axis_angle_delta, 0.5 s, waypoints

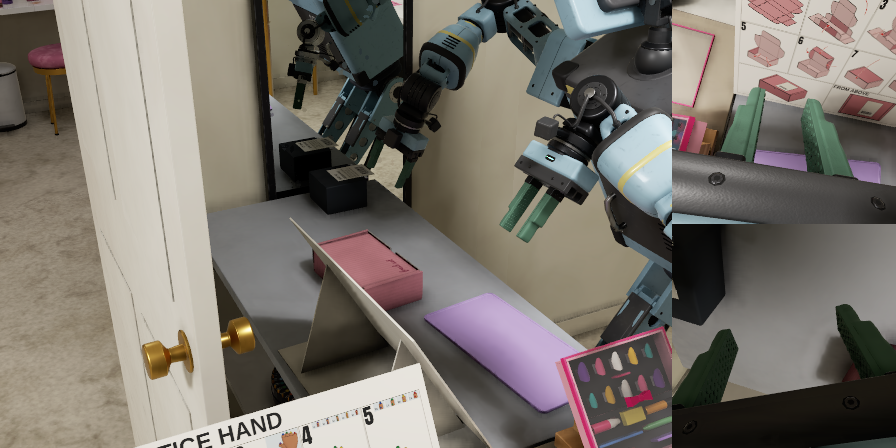R 369 -528 136, 32 -19 -93, -37 88 -31, 79. L 501 169 336, 64 3 -77, 4 -100 -1, 30. Base. Camera 1144 1046 875, -34 -83 -44, -92 39 -3

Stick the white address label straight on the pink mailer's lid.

right position: -0.2 -6.3 1.0; rotation: -0.23 0.02 0.97 34.7; gripper: 7.6
left position: 0.0 0.0 -0.1
base: 0.0 0.0 0.0
